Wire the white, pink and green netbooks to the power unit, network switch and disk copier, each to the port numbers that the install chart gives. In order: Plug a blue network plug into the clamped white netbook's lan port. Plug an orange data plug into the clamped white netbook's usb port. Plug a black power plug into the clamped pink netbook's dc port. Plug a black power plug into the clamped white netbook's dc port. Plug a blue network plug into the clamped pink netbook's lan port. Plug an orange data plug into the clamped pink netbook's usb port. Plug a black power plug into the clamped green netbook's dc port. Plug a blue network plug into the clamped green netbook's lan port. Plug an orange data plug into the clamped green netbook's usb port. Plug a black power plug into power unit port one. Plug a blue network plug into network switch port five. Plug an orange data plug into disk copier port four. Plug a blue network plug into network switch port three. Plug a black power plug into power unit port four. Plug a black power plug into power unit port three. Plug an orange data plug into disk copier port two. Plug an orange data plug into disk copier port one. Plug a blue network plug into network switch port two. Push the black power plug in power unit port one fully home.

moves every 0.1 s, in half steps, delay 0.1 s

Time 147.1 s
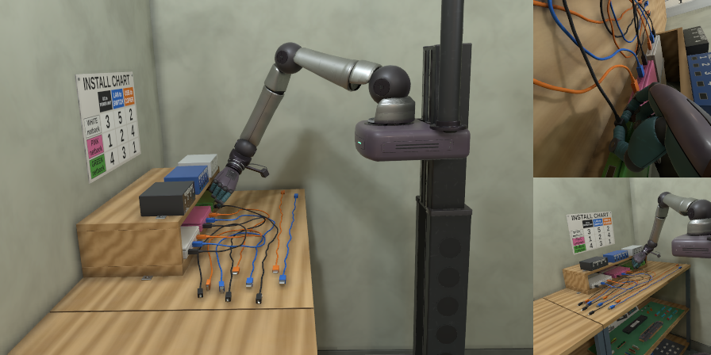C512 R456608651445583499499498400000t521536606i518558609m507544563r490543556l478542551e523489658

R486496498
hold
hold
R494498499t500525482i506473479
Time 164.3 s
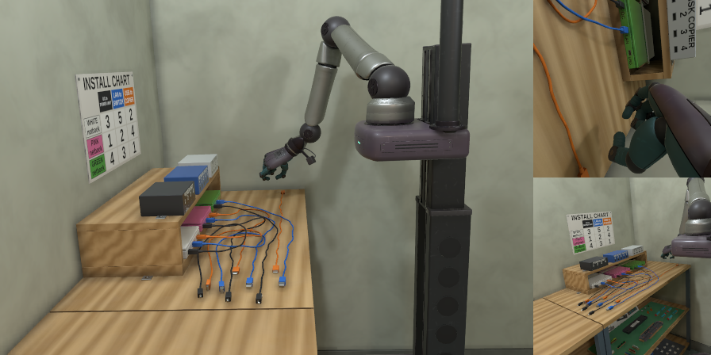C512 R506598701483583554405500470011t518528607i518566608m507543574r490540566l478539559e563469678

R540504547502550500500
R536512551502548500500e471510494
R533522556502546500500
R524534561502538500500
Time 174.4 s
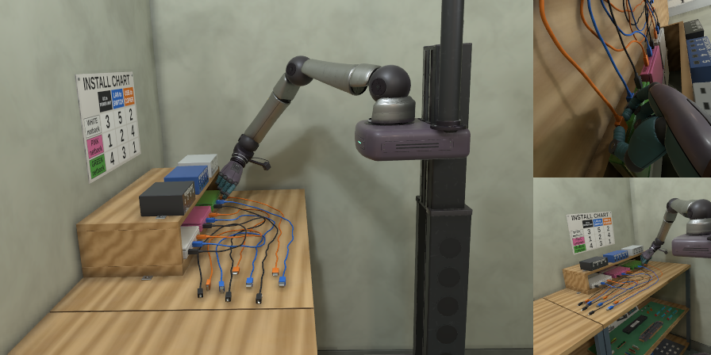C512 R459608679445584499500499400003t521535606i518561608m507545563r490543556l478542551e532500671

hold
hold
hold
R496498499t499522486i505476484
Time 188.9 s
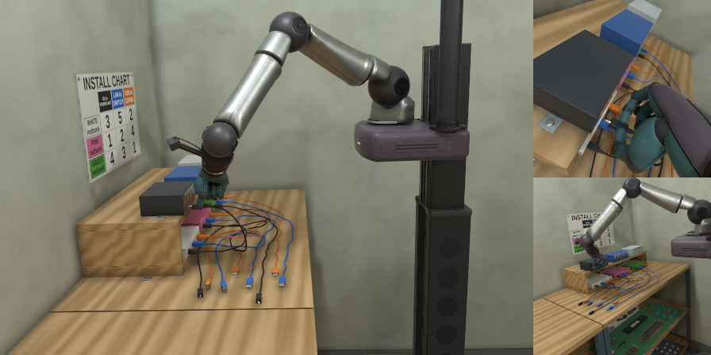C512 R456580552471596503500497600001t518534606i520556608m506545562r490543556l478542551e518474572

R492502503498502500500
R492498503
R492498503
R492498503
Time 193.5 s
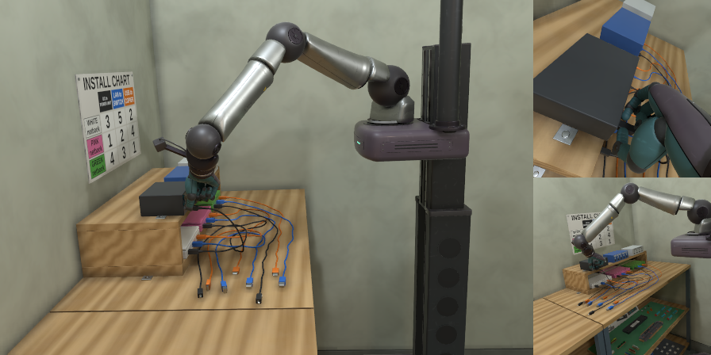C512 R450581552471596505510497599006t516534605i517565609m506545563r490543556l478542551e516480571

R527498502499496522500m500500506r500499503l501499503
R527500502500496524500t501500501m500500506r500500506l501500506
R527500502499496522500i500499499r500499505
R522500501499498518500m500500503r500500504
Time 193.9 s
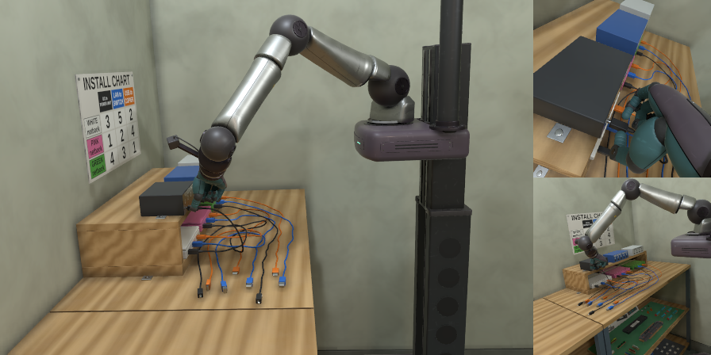C512 R453580552461592505508499600009t517530606i518565608m506544571r490541561l478539556e519476569

R516498502498498514500r500500502l500500501
R510498502
hold
hold
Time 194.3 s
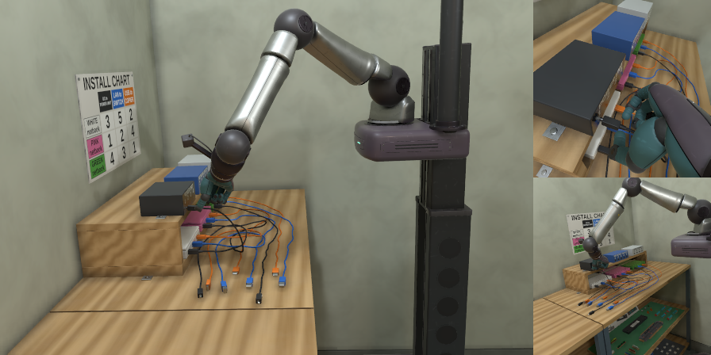C512 R456580552452588503507500600009t517530607i518564608m506544574r490540566l479539559e521473568

hold
R505506503501500508500t500505500i500495500
R509512503502498516500
R509512503502498516500i501495500
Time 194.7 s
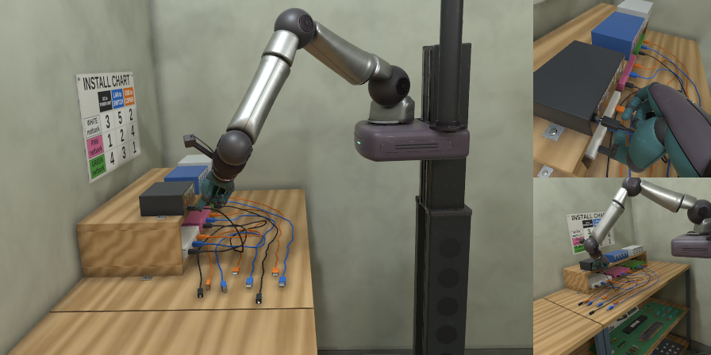C512 R456581552450587503507500600006t517532607i518562608m506544574r490540566l479539559e521473568

Ri501495500
Ri501495500
Rt500501500i500495500
R498498502499504496500t500502500i500495500
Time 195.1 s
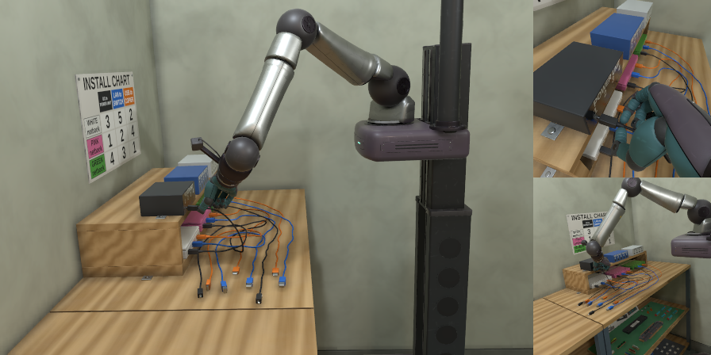C512 R456582552445584504506500600000t517535607i519556608m506544574r490540566l479539559e522473565

R496496501499510494500t500503500i500495500
R492494499498514490500t500499499i500499499
R490494500498514490500t502512493i503488492m500500499r500500499l500500499
R486492500497514492500t504523484i506478483m500500497r500500497l500500497
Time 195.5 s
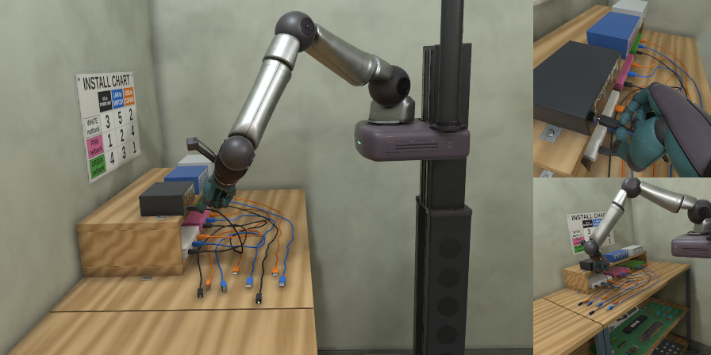C512 R456582552449586506511500599000t517536606i519554608m506544574r490540566l479539559e521475566

R484492500497512494500t505529477i507473476l501500497
R480494503499510496500t505529477m500500497r500500497
R478494503i507473475m500500497r500500497l501501498
R479496505500504502500m500500497l501501498
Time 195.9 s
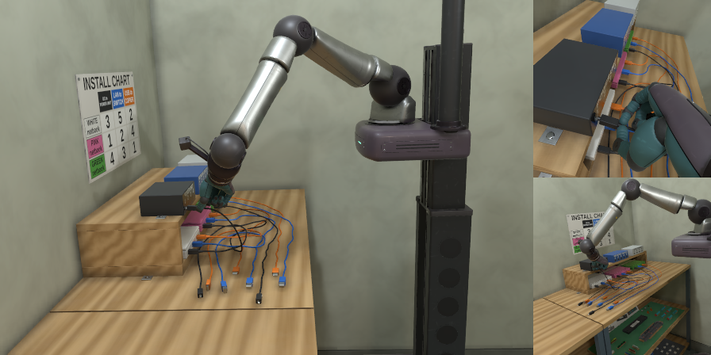C512 R456582551453588509518500598000t517539606i519554608m506544570r490540562l479539556e520477566

R481496505t506528476i508471474m500500497r500500497l500500498
Rm500500497l500500498
Rm500500497r500501497l500500498
hold
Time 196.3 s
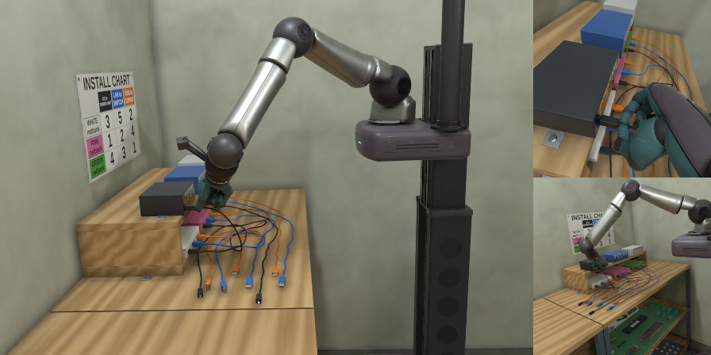C512 R455582552453588510519500598000t516540606i519555608m506544566r490540559l479540554e519478566

Ri508470473m500500497r500501498l500501498
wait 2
R483496505m500501499r499501499l500501499
R481496505
R479496505
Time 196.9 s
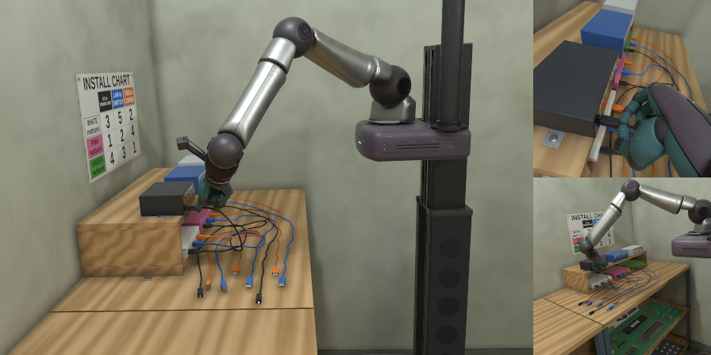C512 R455582552453588510519500598000t516540606i519555608m506544563r490541557l478541551e519478566

R477496506
hold
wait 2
R490498504500500500500t506524480i507472477m500500501r500501500l500500501e503502493
R500500502t504513492i504485490m500499505r500499502
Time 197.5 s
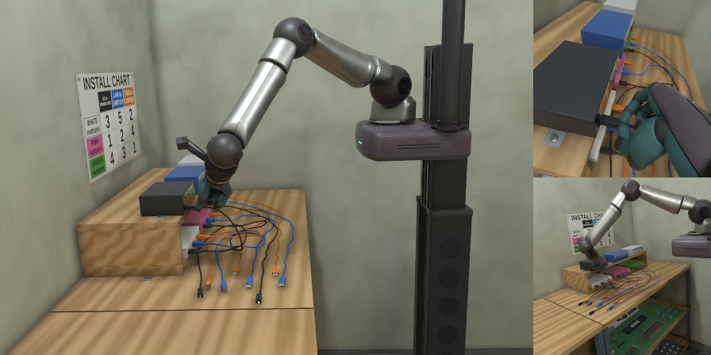C512 R455582551453588510519500598000t516541606i519556608m506545562r490542556l478542551e519478566

R504500501t502494499i500503498m500499506r500499505l501498505
R504498501t501488502i499510500m500499506r500498509l501497507
R504488501t501486502i498512500
R508472501t501487504i499509501m500500502l500499504
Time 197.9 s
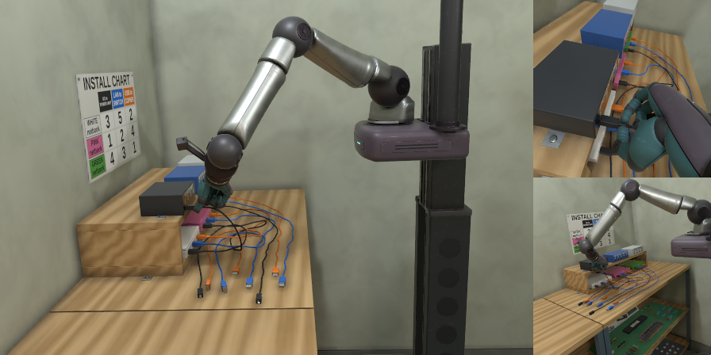C512 R455582552453588510520500598004t517534606i518561607m506544569r490540563l479539557e520478566

R516458498500496500500t501496500i500502500m500500505
R525446492500490500500t500501499r500500501
R540436482500482500500
R551430474500474498500
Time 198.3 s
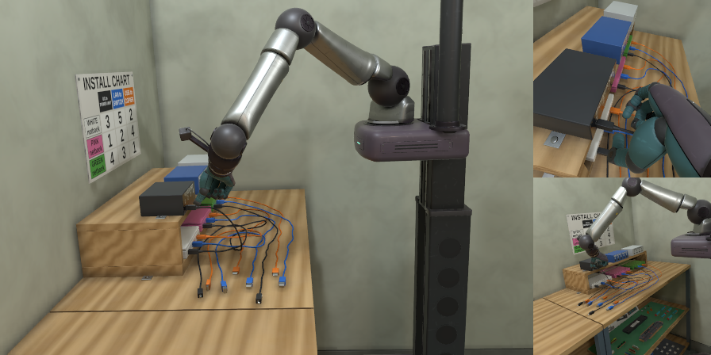C512 R458574550452588508515500599012t518527607i518566608m506543574r490540566l478539559e523470567

R550440470502464498500t500501500
R540456474502458498500
R527476476502454498500
R519488479502452498500
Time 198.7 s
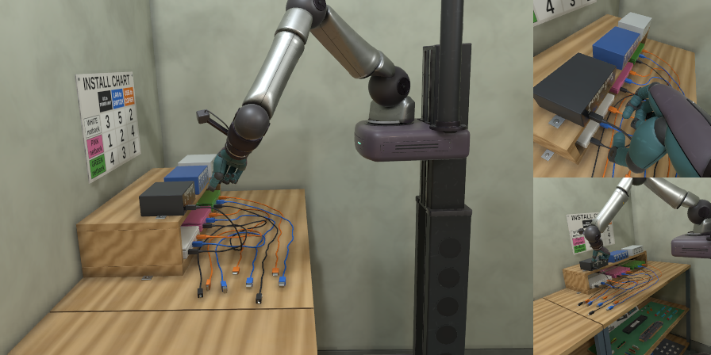C512 R465566545453588499496499600012t518528607i518566608m506543574r490540566l478539559e529461569

R513498480502452498500
R511502482502452500500
R507506483502452500500
R505506483502452500500
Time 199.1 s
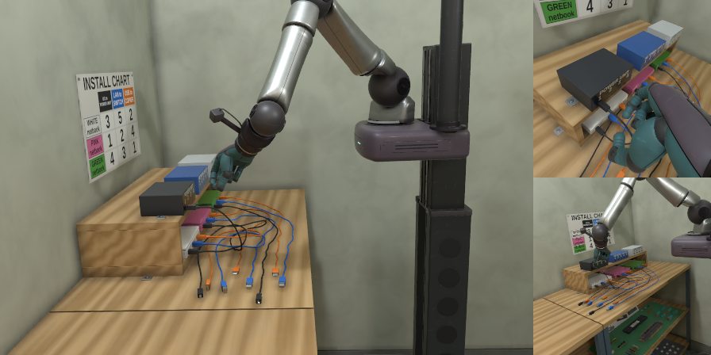C512 R467566541456589487468498595012t518528607i518566608m506543574r490540566l478539559e532456571

R505508483502452498500
R505508481502452498500e511486508
R505508481500452498500e509486509
R505510481500450498500
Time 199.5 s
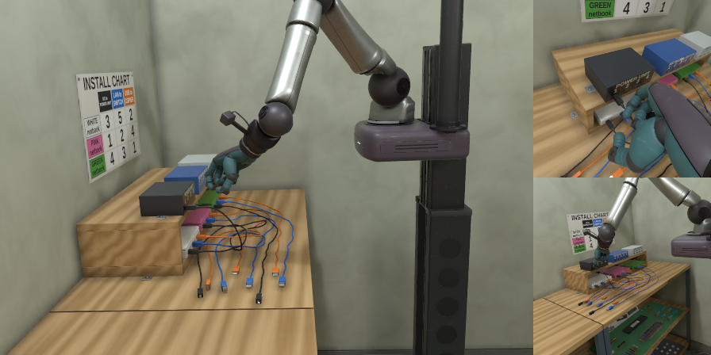C512 R467567537462589476443497582012t518528607i518566608m506543574r490540566l478539559e534453573

R503510483500452498500
R503512483502452498500
R503512481502452498500
R503516481502452500500
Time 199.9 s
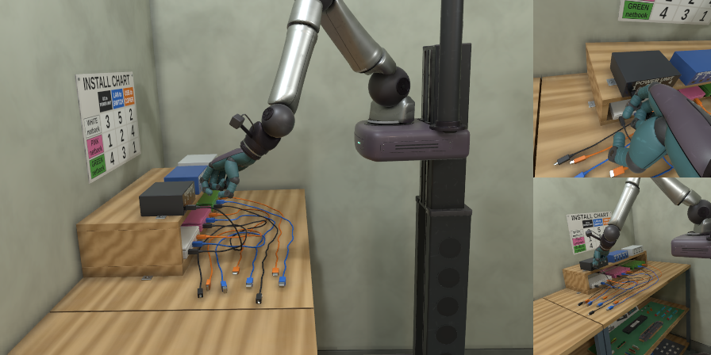C512 R468569533471590467422498563012t518528607i518566608m506543574r490540566l478539559e534452575

R503518481500452500500
R503522481500452498500
R503524483502452498500
R503528481502452498500
